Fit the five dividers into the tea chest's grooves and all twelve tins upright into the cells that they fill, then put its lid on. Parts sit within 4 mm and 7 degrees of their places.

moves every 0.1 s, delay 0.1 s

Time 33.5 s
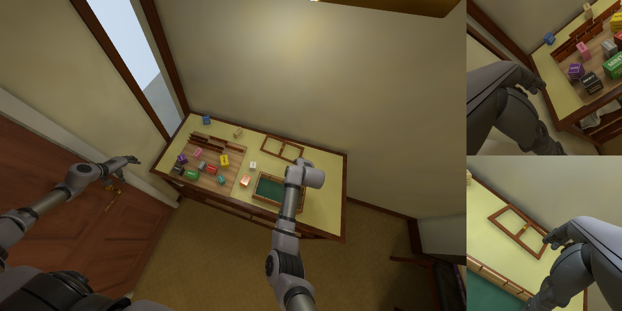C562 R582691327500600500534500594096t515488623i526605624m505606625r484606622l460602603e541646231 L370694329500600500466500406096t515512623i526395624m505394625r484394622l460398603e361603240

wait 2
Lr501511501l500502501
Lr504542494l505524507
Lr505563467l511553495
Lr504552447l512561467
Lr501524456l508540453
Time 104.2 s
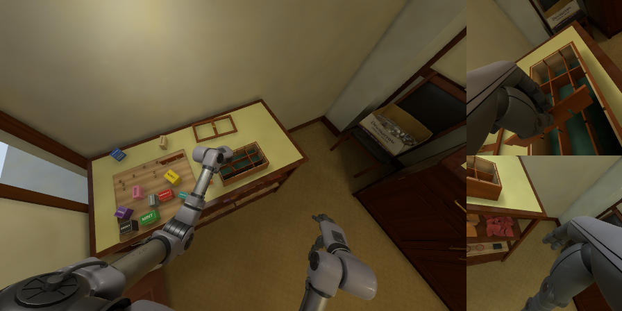C562 R582664258500600500534500594096t515488623i526605624m505606625r484606622l460602603e537646170 L496692348505600504420507441000t515460623i521447625m505447624r488458556l472460551e456642255

hold
hold
hold
L500502500500499500500
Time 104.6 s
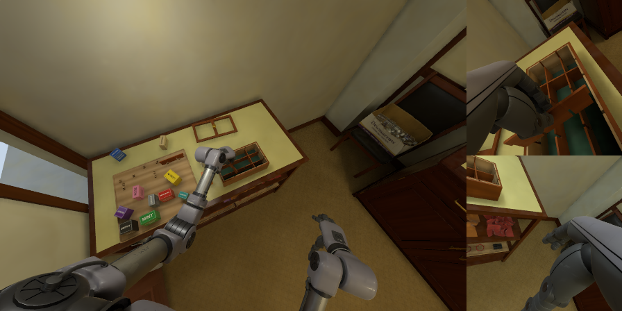C562 R582664258500600500534500594096t515488623i526605624m505606625r484606622l460602603e538646170 L498693348505600504419507442000t515460623i521447625m505447624r488458556l472460551e457642256

L500503500500498501500
L500504500
L500504500500499501500
L500505500
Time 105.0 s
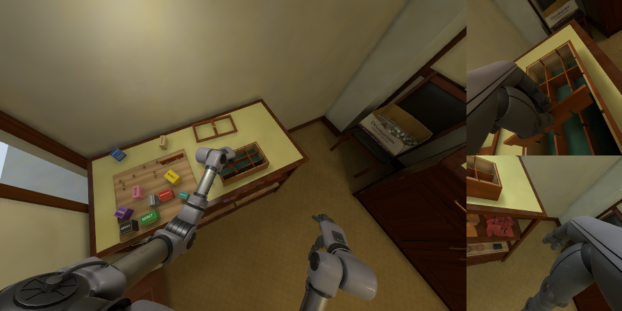C562 R582664258500600500534500594096t515488623i526605624m505606625r484606622l460602603e538646170 L498694348504600504420506441000t515460623i521447625m505447624r488458556l472460551e457642256

L500507500500500500500
L500509500500504500500
L499508500500509500500
L499507500500512500500
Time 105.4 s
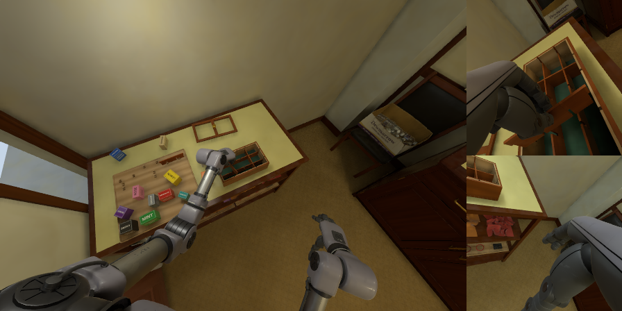C562 R582664258500600500534500594096t515488623i526605624m505606625r484606622l460602603e538646170 L497698348504600504417505444000t515460623i521447625m505447624r488458556l472460551e457641258

L499507500500512500500
L500506500500511500500
L499504500500509500500
L500502500
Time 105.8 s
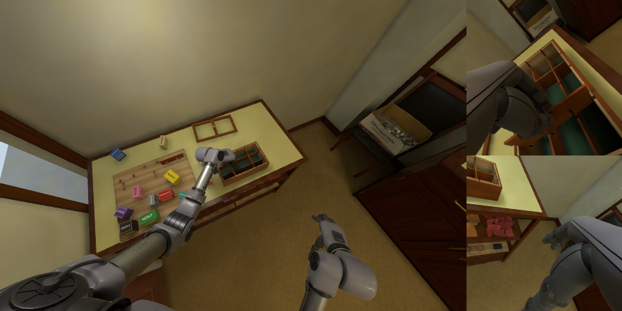C562 R582664258500600500534500594096t515488623i526605624m505606625r484606622l460602603e538646170 L497701348504600503409505459000t515460623i521447625m505447624r488458556l472460551e455639262

L500501500
L500501500
hold
hold
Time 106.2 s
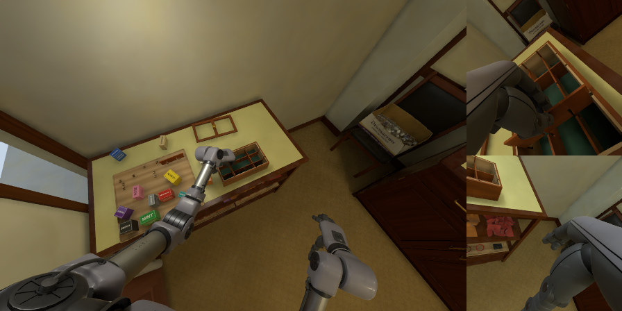C562 R582664258500600500534500594096t515488623i526605624m505606625r484606622l460602603e538646170 L497701348504600503408505461000t515459623i521447625m505447624r488458556l472460551e455639262

hold
L500500500500501499500
L500501499500502499500
L500502500
L500503500
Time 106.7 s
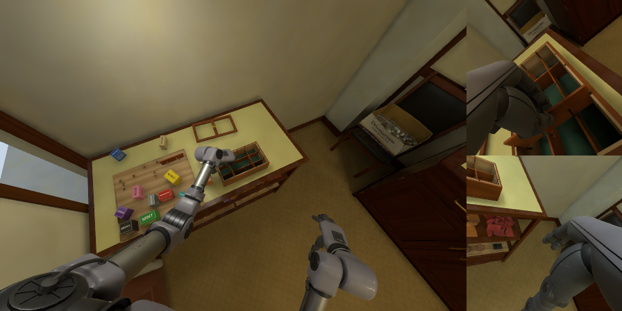C562 R582664258500600500534500594096t515488623i526605624m505606625r484606622l460602603e538646170 L497702348505600503408506462000t515459623i521447625m505447624r488458556l472460551e455639263

L500503500
L500503499
L500502500
L500502500
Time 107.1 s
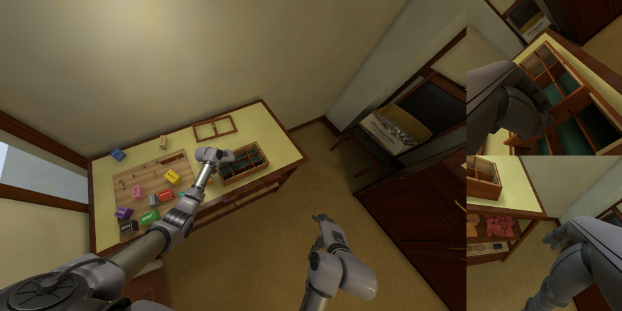C562 R582664258500600500534500594096t515488623i526605624m505606625r484606622l460602603e538646170 L497703347505600503408506462000t515459623i521447625m505447624r488458556l472460551e455639263

L499501500
hold
L499500500
hold
L501501500
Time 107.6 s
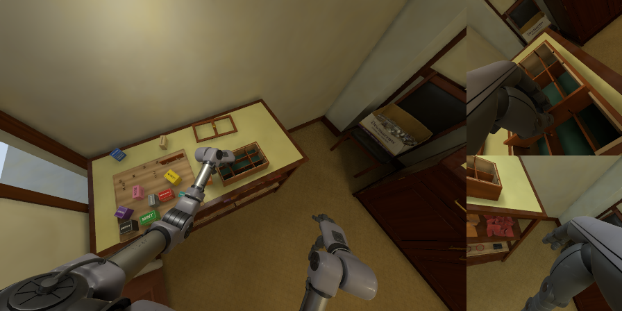C562 R582664258500600500534500594096t515488623i526605624m505606625r484606622l460602603e538646170 L497703347506600503408506462000t515459623i521447625m505447624r488458556l472460551e454639263

L502501501
L502500501
hold
L500500500
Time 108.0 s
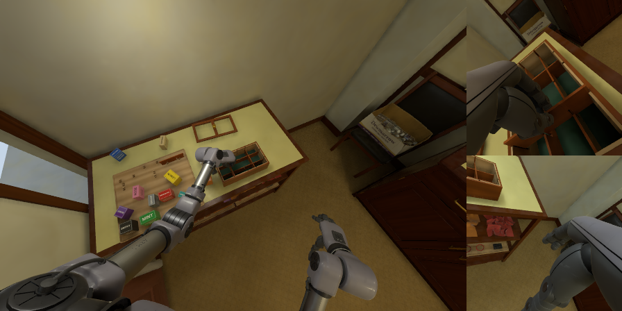C562 R582664258500600500534500594096t515488623i526605624m505606625r484606622l460602603e538646170 L497703348505600503408506462000t515460623i521447625m505447624r488458556l472460551e455639263

hold
L499502500
hold
L500502500
hold
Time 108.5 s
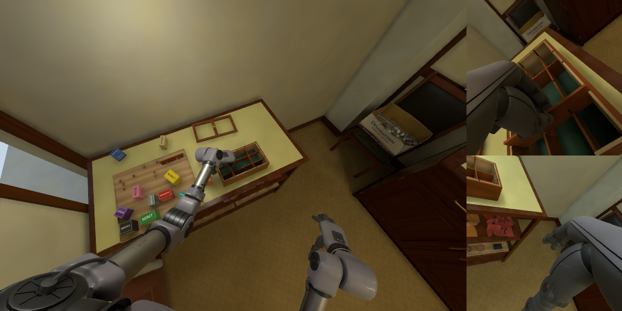C562 R582664258500600500534500594096t515488623i526605624m505606625r484606622l460602603e538646170 L497704348505600503408506462000t515459623i521447625m505447624r488458556l472460551e455639263

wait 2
L500501500
L500503499
L500504500500500499500
L500505500
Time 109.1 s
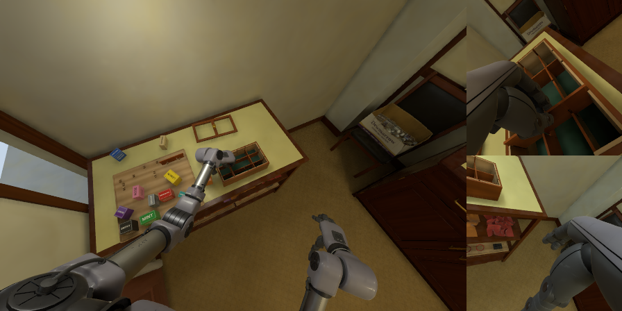C562 R582664258500600500534500594096t515488623i526605624m505606625r484606622l460602603e538646170 L497705348505600503408506462000t515459623i521447625m505447624r488458556l472460551e455639264

L499505500
L500505500
L500505500
L500504501
